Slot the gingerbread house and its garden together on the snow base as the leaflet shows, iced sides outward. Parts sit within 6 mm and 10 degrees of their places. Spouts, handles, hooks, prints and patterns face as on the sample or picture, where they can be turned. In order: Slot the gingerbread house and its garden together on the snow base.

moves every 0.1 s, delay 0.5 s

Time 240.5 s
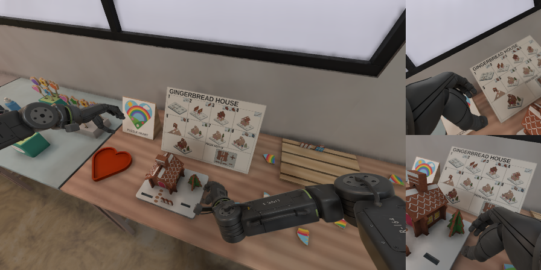C547 R503650317455587522528490595029t512519605i518560605m503560605r489561602l477562592e585591285 L428601358540590518466532412045t512490604i518432606m504432605r490431602l477430592e373556262

B509450518
B508457515
B506466512
B505476508
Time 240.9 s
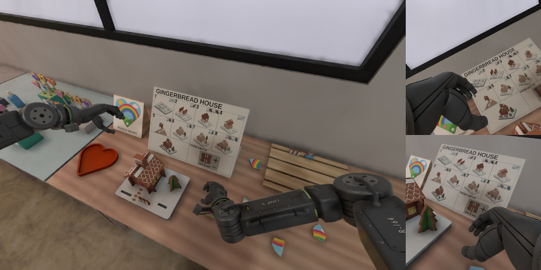C547 R502650317455587522528490595029t512519605i518560605m503560605r489561602l477562592e584591285 L427601358539590518466532412045t512490604i518432606m504432605r490431602l477430592e372556262

B503486505
hold
hold
hold
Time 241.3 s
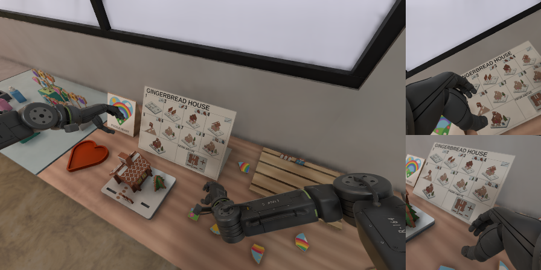C547 R502650317455587522528490595029t512519605i518560605m503560605r489561602l477562592e584591286 L427601357539590518466532412045t512490604i518432606m504432605r490431602l477430592e373556261

hold
hold
hold
Re501505496
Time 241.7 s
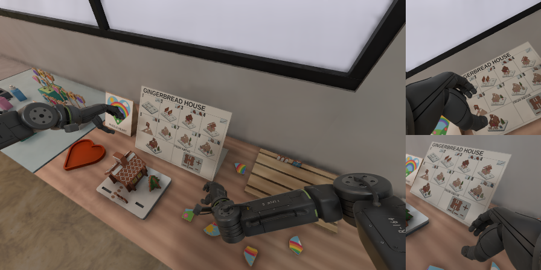C547 R502650317455587522528490595029t512519605i518560605m503560605r489561602l477562592e586591286 L427601357539590518466532412045t512490604i518432606m504432605r490431602l477430592e375556260

Re505519484
R499499498e508532471
Re508539461
Re505540457
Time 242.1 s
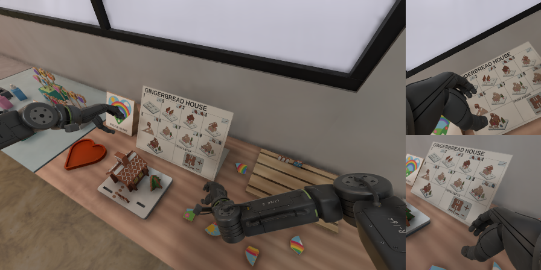C547 R503650317455587522528490595029t512519605i518560605m503560605r489561602l477562592e587591286 L427601358540590518466532412045t512490604i518432606m504432605r490431602l477430592e376556261

Re500539455
Re496538455
Re491536454
Re488532456
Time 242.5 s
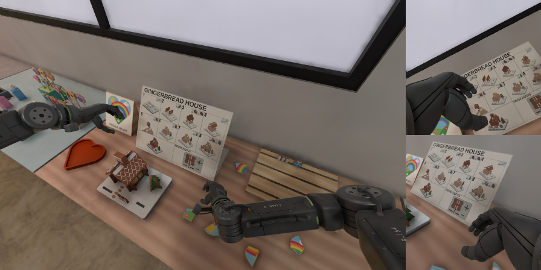C547 R502650317456587522528490596029t512519605i518560605m503560605r489561602l477562592e589596282 L427601357540590518466532412045t512490604i518432606m504432605r490431602l477430592e376556261

hold
R501500499e494511483
hold
hold
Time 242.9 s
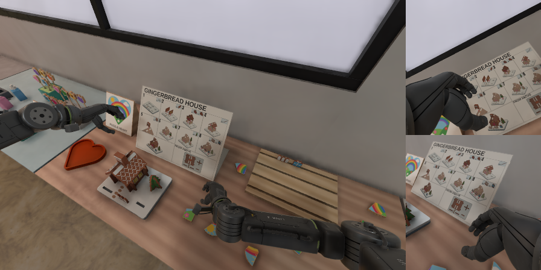C547 R502650317456587522528490596029t512519605i518560605m503560605r489561602l477562592e589610267 L427601358539590518466532412045t512490604i518432606m504432605r490431602l477430592e376556261

hold
hold
R501498498t500496500i500504500m500503500r500503500l500504500
R502497497
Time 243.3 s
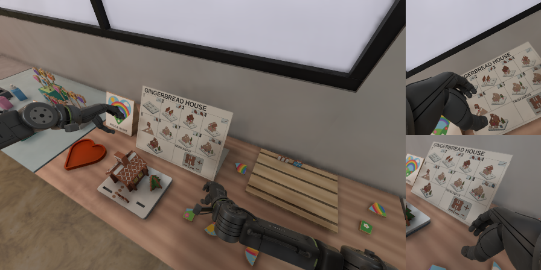C547 R503650317456587522528490596029t512519605i518560605m503560605r489561602l477562592e586618256 L427601358540590518466532412045t512490604i518432606m504432605r490431602l477430592e376556261

R506495496
R511495496m500501500
R519494496499501499500
R527495496
R536496498499502499500
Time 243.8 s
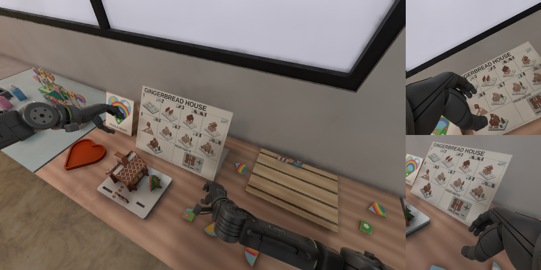C547 R503650317455587522528490595030t512518605i518561605m503561605r489561602l477563592e586618255 L427601358539590518466532412045t512490604i518432606m504432605r490431602l477430592e376556261

R542498501499502499500e532482492
R546500503499502499500e534478492
R548501505499502499500
R549502507498502499500
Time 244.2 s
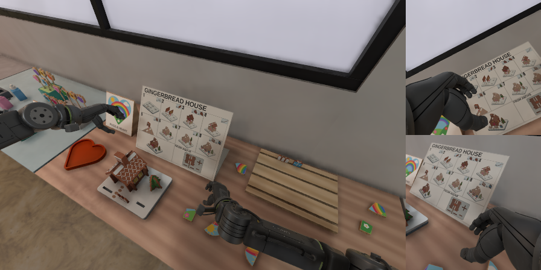C547 R506649316456587522528490595036t512515605i518564605m503563605r489564602l477566592e589617254 L427601358540590518466532412045t512490604i518432606m504432605r490431602l477430592e376556261

R550502508498503499500
R551502509498503498500
R551503509e526472491
R551504510499502498500e524472492
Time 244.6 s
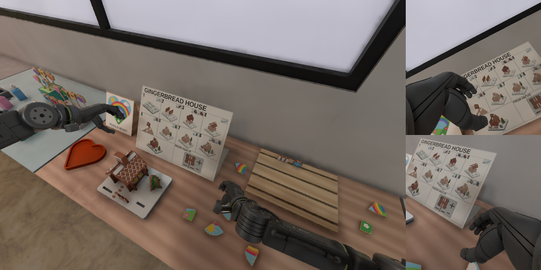C547 R519648316457588522530491595036t512515605i518564605m503563605r489564602l477566592e599612251 L427601358540590518466532412045t512490604i518432606m504432605r490431602l477430592e376556261

R552504511499502499500
R552504512498503499500
R551504513498503499500
R550504514498503498500
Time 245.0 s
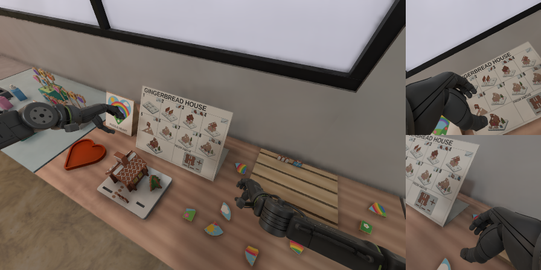C547 R535649319459589521533493594036t512515605i518564605m503563605r489564602l477566592e610603247 L427601358540590518466532412045t512490604i518432606m504432605r490431602l477430592e376556261

R550504514
R550504515499502498500
R549505516499503498500
R549505517499503498500
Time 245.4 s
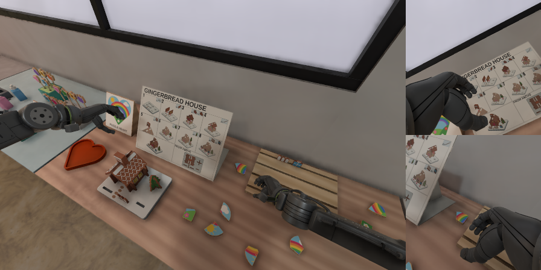C547 R553651323461590520535494594036t512515605i518564605m503563605r489564602l477566592e617594244 L427601358539590518466532412045t512490604i518432606m504432605r490431602l477430592e376556261

R548505518498503499500
R548505519498502499500e503489510
R547505521498503498500e501491513
R546505523e499493516
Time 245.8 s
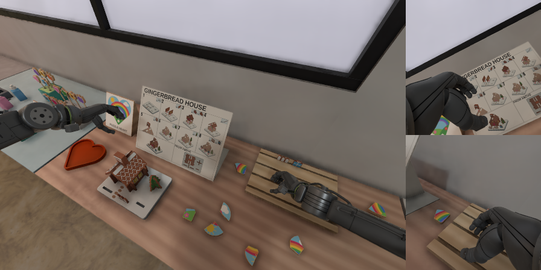C547 R570652328463591519537495593036t512515605i518564605m503563605r489564602l477566592e622587242 L427601358539590518466532412045t512490604i518432606m504432605r490431602l477430592e376556261

R544505524499503498500
R541505524
R537505524499502498500
R531505523499502499500
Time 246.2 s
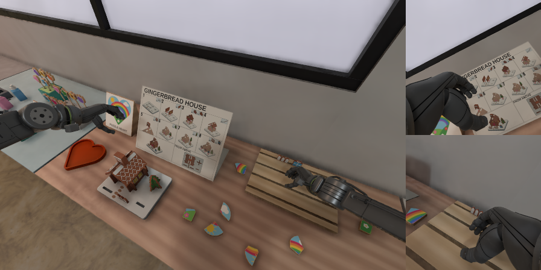C547 R587655334465592518540497592036t512515605i518564605m503563605r489564602l477566592e623583243 L427601358539590518466532412045t512490604i518432606m504432605r490431602l477430592e376556261

R527505523499502499500
R523504523499502499500
R521503523499502498500
R516503521
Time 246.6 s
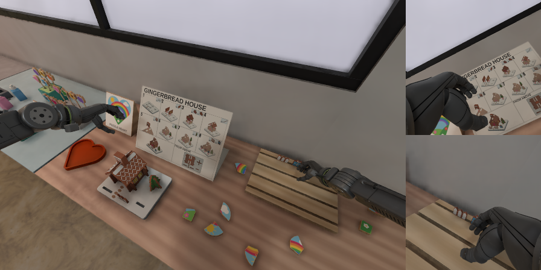C547 R602657343467593518542498591036t512515605i518564605m503563605r489564602l477566592e622581249 L427601358539590518466532412045t512490604i518432606m504432605r490431602l477430592e376556261

R511503518
R505503512500501499500
R501503507
hold
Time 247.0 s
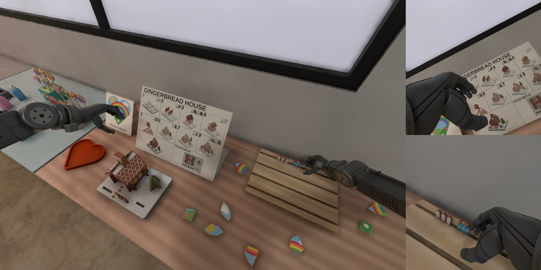C547 R612659351468593517544499590036t512515605i518564605m503563605r489564602l477566592e619581257 L427601357539590518466532412045t512490604i518432606m504432605r490431602l477430592e376556261

hold
hold
hold
hold
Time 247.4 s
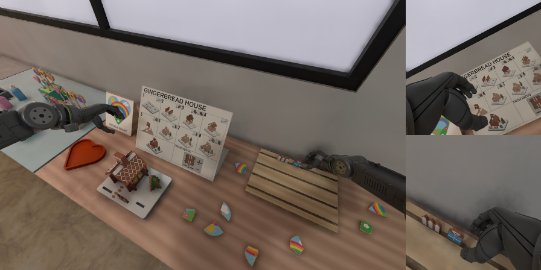C547 R616660357469594516545499589036t512515605i518564605m503563605r489564602l477566592e615583264 L427601357539590518466532412045t512490604i518432606m504432605r490431602l477430592e376556261

R498499499
hold
R498499498
hold
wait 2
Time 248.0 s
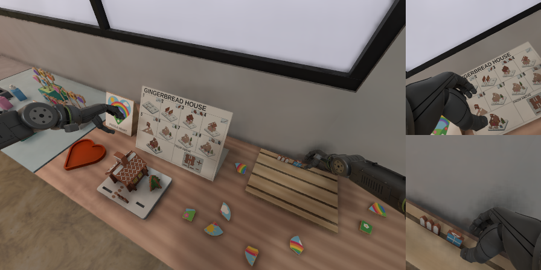C547 R616661358470594517545499589036t512515605i518564605m503563605r489564602l477566592e614583265 L427601357539590518466532412045t512490604i518432606m504432605r490431602l477430592e376556261

R498500500t500504500i500497500m500497500r500497500l500498500
R495502502500499500500t500506500i500494500m500495500r500494500l500496500
R490505504t500506500m500495500
R486508506t500505500i500494500m500495500r500494500l500496500
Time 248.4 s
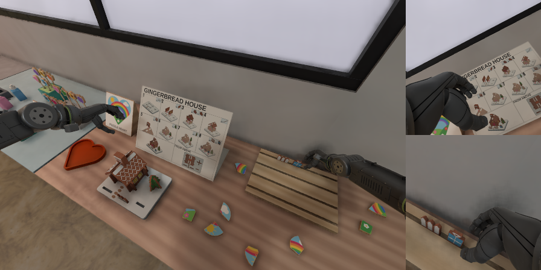C547 R616661358470594517545499589036t512515605i518564605m503563605r489564602l477566592e614583265 L427601357539590518466532412045t512490604i518432606m504432605r490431602l477430592e376556261

R485509507t500505500i500494500m500495500r500494500l500496500
R486509507t500505500i500494500m500495500r500494500l500496500
R488507505t500505500i500494500m500495500r500494500l500495500
R492504503t500505500i500494500m500495500r500494500l500495500
Rt500505500i500494500m500495500r500494500l500495500
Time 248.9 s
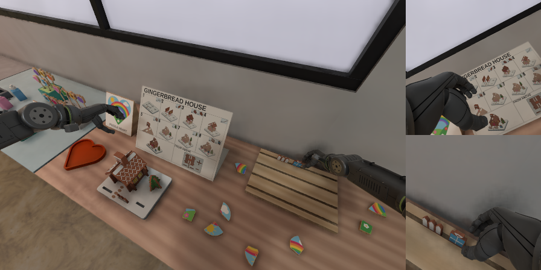C547 R615662359470594516545499589026t512520605i518559606m503559605r489559602l477562592e613584266 L427601357539590518466532412045t512490604i518432606m504432605r490431602l477430592e376556261

Rt500506500i500494500m500495500r500494499l500494500
Rt500506500i500493500m500495500r500495499l500494500
Rt500501499i499499499m500495500r500499500l500494500
Rt500505498i499496498m500499499r501499500l500493500
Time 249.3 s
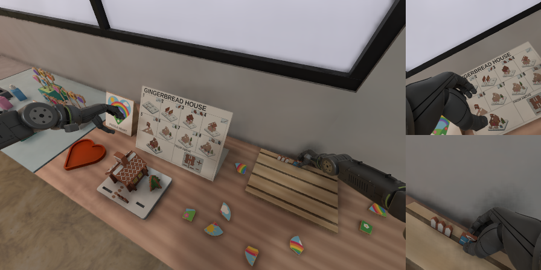C547 R610665362470594516545499590014t513526605i518552606m503553605r489551603l477557592e610586269 L427601357539590518466532412045t512490604i518432606m504432605r490431602l477430592e376556261

Rt501512496i499495498m500499499r501498499l500492500
Rt502518495i500494498m500499499r501497499
Rt502520493i500493497m500497498r500498499
R500498498
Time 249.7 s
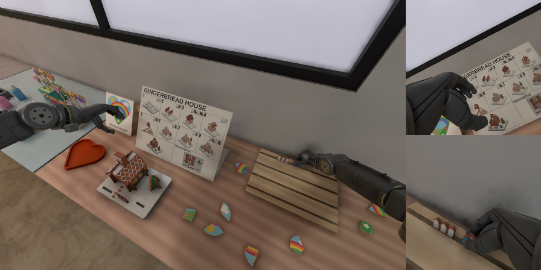C547 R609665362470594516545499589005t513529606i518547607m503547606r489546603l477550592e609587269 L427601357539590518466532412045t512490604i518432606m504432605r490431602l477430592e376556261

R500495498
R500490499t502518494
R500484499
R500478499
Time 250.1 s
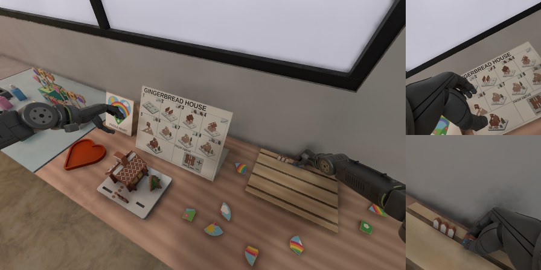C547 R609665362470594516545499589004t512529605i518544606m503546605r490545602l476541592e609587269 L427601357539590518466532412045t512490604i518432606m504432605r490431602l477430592e376556261

R499475498e511484496
R499477498e509486497
R499482498
R499489499
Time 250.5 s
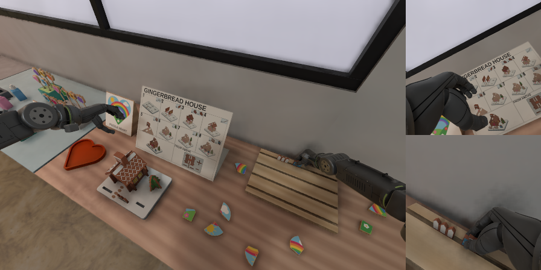C547 R609664362470594516545499589003t512529605i518544606m503545605r489545602l477540592e610586269 L427601357539590518466532412045t512490604i518432606m504432605r490431602l477430592e376556261

hold
hold
hold
hold
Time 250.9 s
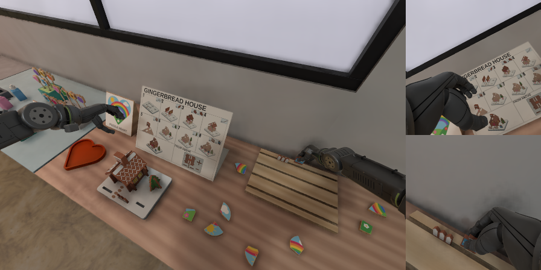C547 R609657362470594516545499589003t512529605i518544606m503545605r489545602l477540592e613582267 L427601357539590518466532412045t512490604i518432606m504432605r490431602l477430592e376556261

R500499498 B498505494
B495512484
B492522471
B489530460
B486539449
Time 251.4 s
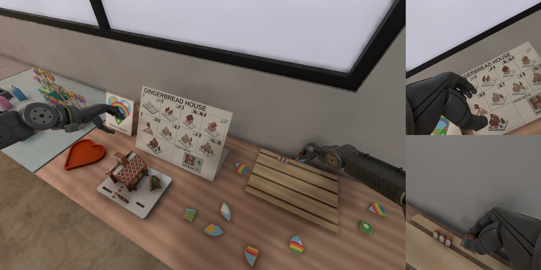C547 R609654362470594516545499589003t512529605i518544606m503545605r489545602l477540592e614581266 L427601357539590518466532412045t512490604i518432606m504432605r490431602l477430592e376556261

B484546440
B482552433
B481556427
B480559422
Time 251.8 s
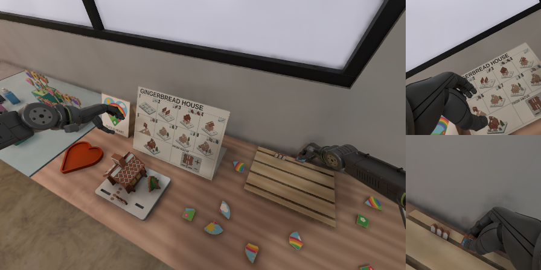C547 R608655362469594516545499590003t512529605i518544606m503545605r489545602l477540592e613580266 L427601357539590518466532412045t512490604i518432606m504432605r490431602l477430592e374556260

B480561420
B480561419
B480560421
B481558424
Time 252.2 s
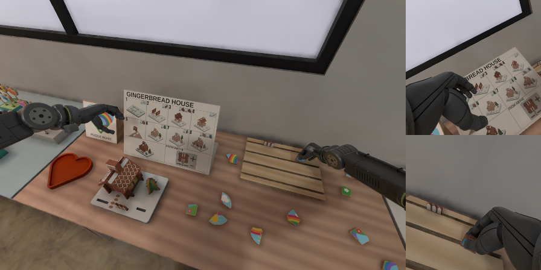C547 R608654362470594516545499590003t512529605i518544606m503545605r489545602l477540592e614581267 L427601357539590518466532412045t512490604i518432606m504432605r490431602l477430592e375556261

B482554429
B483549435
B485542444
B487535454
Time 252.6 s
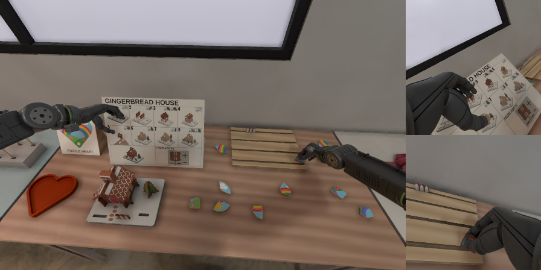C547 R609654362470594516545499589003t512529605i518544606m503545605r489545602l477540592e614581267 L427601358539590518466532412045t512490604i518432606m504432605r490431602l477430592e375556261

B490527464
B493518476
B497509488
hold
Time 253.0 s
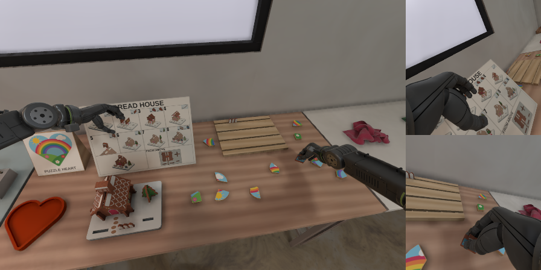C547 R609654363470594516545499589003t512529605i518544606m503545605r489545602l477540592e615581267 L427602358540590518466532412045t512490604i518432606m504432605r490431602l477430592e376556261

hold
hold
hold
Rt502519493m501498499r500497499
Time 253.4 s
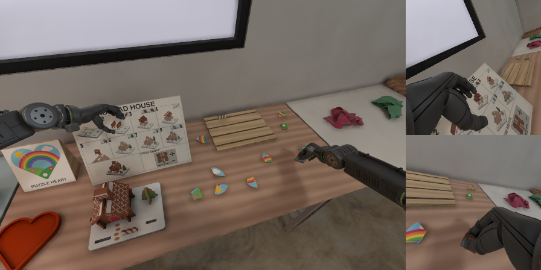C547 R609654362470594516545499589003t512529605i518544606m503545605r489545602l477540592e615581267 L428602358540590518466532412045t512490604i518432606m504432605r490431602l477430592e377556262

hold
hold
hold
hold
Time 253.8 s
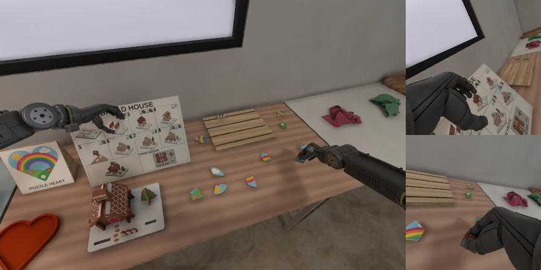C547 R609655362470594516545499590003t512529605i518544606m503545605r489545602l477540592e614581266 L427601357539590518466532412045t512490604i518432606m504432605r490431602l477430592e375556260

hold
hold
R498498498
R497497498
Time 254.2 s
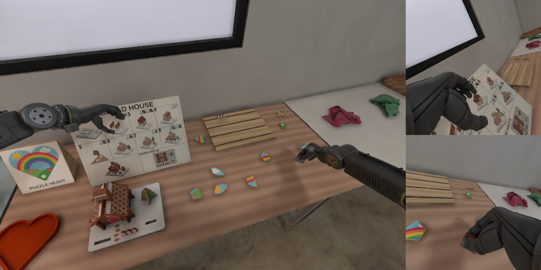C547 R609654362470594516545499589003t513529605i518544606m504545605r489545602l477540592e615581266 L427601357539590518466532412045t512490604i518432606m504432605r490431602l477430592e376556261

R492495496500499500500
R485493493500498500500
R474492489500496500500
R465493485500495501500
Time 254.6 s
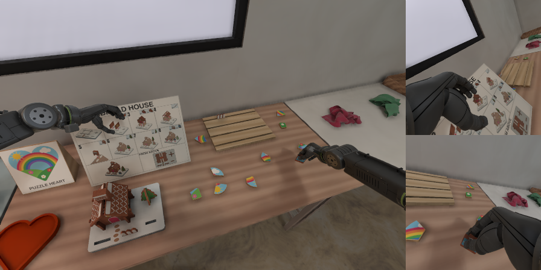C547 R609654362470594516545499589003t513529605i519544606m504545605r489545602l477540592e614581266 L427601357539590518466532412045t512490604i518432606m504432605r490431602l477430592e376556261

R457494482500494501500
R452495480499493501500
R449496479499493500500
R449497479499493500500
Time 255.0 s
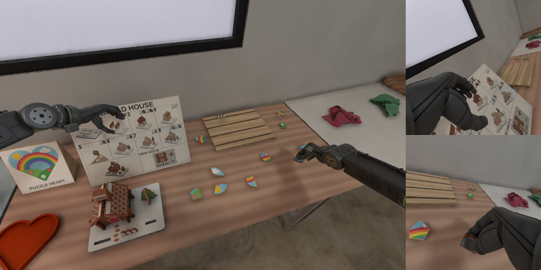C547 R605653361470594516543499590003t513529605i519545606m504545605r489545602l477540592e615580265 L427601357539590518466532412045t512490604i518432606m504432605r490431602l477430592e376556261

R448498479500492501500
R448499478500492501500e497506501
R448499478500492501500
R448500478499493501500
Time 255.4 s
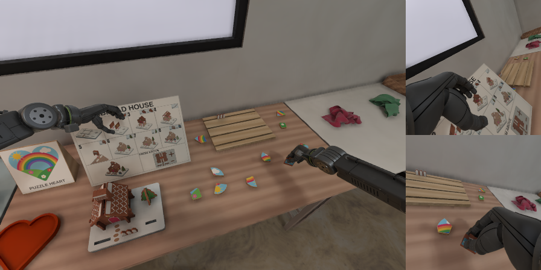C547 R591651355468594513537499593003t513529605i519545606m504545605r489545602l477540592e617580262 L427601357539590518466532412045t512490604i518432606m504432605r490431602l477430592e376556261

R447500478499493501500
R446500478499492501500
R446499478499492500500
R446500478499492500500m500498500r501496498e486513511
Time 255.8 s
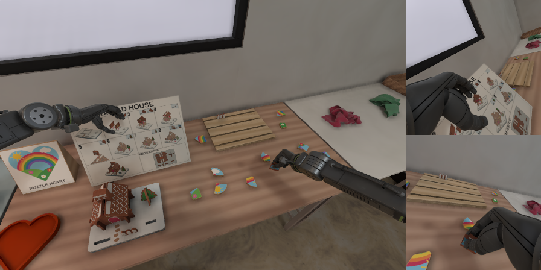C547 R573650348467594510529500596003t513529605i519545606m504545605r489545602l477540592e617583260 L427601357539590518466532412045t512490604i518432606m504432605r490431602l477430592e376556261

R447500478499493500500e484513513
R447500478500493501500e482514513
R447500478500493501500
R448501479499492501500r501498499
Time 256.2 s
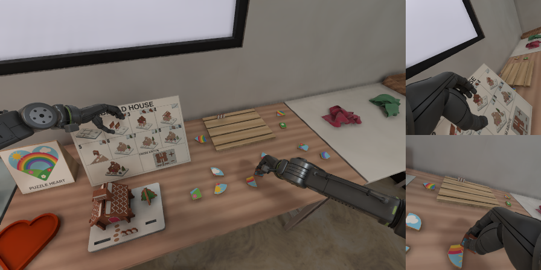C547 R555650341466594506520501598003t513529605i519545606m504545605r489545602l477540592e615586261 L427601357539590518466532412045t512490604i518432606m504432605r490431602l477430592e376556261

R448501478499492501500
R447501478499492500500
R447501478500492500500e470516515
R446501478500493500500e468515516
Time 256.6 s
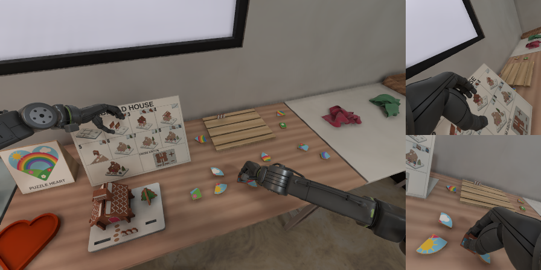C547 R536651334466594503512501599003t513529605i519545606m504545605r489544602l477540592e610591265 L427601357539590518466532412045t512490604i518432606m504432605r490431602l477430592e376556261

R447501478500493501500
R447502477499493501500
R447502478499492501500
R446502478499492500500e459514512
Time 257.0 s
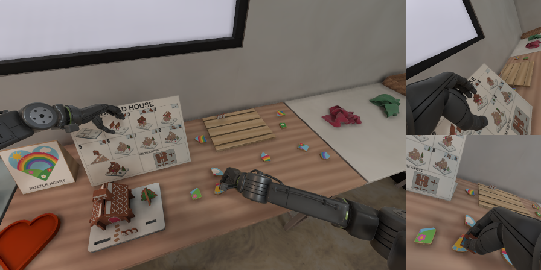C547 R518651327465594499503502600003t513530605i519545606m504545605r490545602l477540592e602597269 L427601357539590518466532412045t512490604i518432606m504432605r490431602l477430592e376556261

R446502478500492500500e458512512
R446502478500492500500e456511510
R448503478499493500500e456510507
R449503478499493500500e456508505
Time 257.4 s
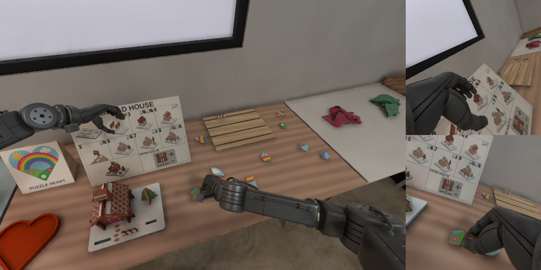C547 R499652319465594495494503600003t513530605i519545606m504545605r490545602l477540592e590603274 L427602357539590518466532412045t512490604i518432606m504432605r490431602l477430592e376556261

R450504478499493501500e456507503
R450505479500493501500e456506501
R454507481500493501500e458505499
R459509483500494500500e461504497
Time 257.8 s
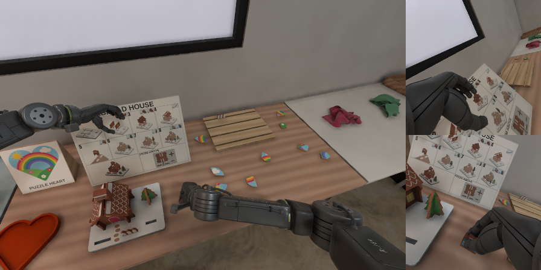C547 R481653312466594491485503599003t513530605i519545606m504545605r490545602l477540592e576608278 L427601357539590518466532412045t512490604i518432606m504432605r490431602l477430592e376556261

R469511486500495500500e470503496
R479511490e478503496
R490510494e488502497
R497507497
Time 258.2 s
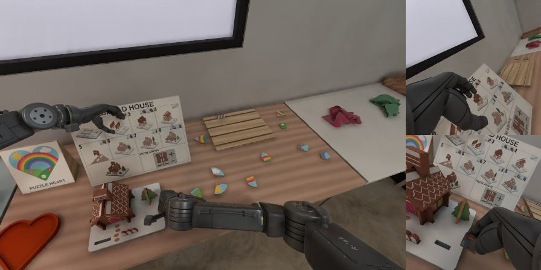C547 R463655305467593488477505597003t513530605i519545606m504545605r490545602l477540592e561610279 L427601357539590518466532412045t512490604i518432606m504432605r490431602l477430592e376556261

hold
hold
hold
Rm500497498r500499499
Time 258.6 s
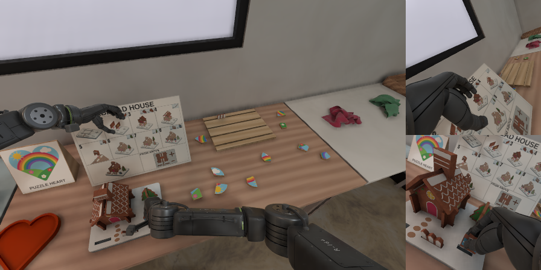C547 R453659301468594486472505596003t513530605i519545606m504545605r490545602l477540592e550612278 L428601358539590518466532412045t512490604i518432606m504432605r490431602l477430592e377556261

hold
hold
R502500499
hold
R502499499
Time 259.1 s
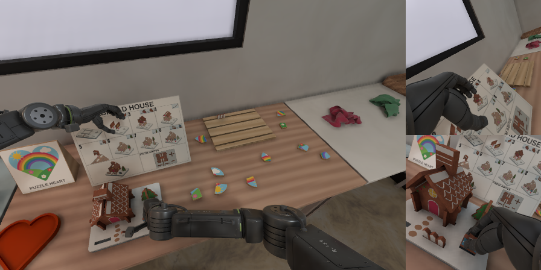C547 R452660300467593486472505596003t513530605i519545606m504545605r490545602l477540592e549612277 L428601358539590518466532412045t512490604i518432606m504432605r490431602l477430592e376556261

hold
hold
hold
R501501499
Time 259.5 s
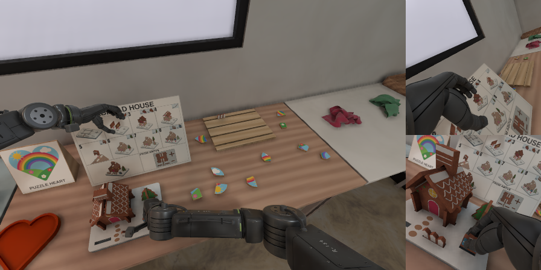C547 R452660301467593486472505596003t513530605i519545606m504545605r490545602l477540592e549612277 L428601358540590518466532412045t512490604i518432606m504432605r490431602l477430592e376556261

R501503499501499501500
R502505499501499502500
R502506500
R501506499
R501505499
R501505499
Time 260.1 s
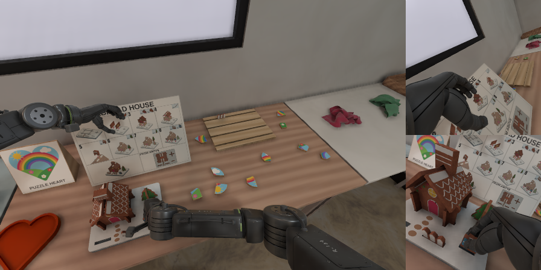C547 R452660301467593486472505596003t513530605i519545606m504545605r490545602l477540592e549612277 L428601358540590518466532412045t512490604i518432606m504432605r490431602l477430592e376556261

R501504499
R501505499
R501505499
R501504499
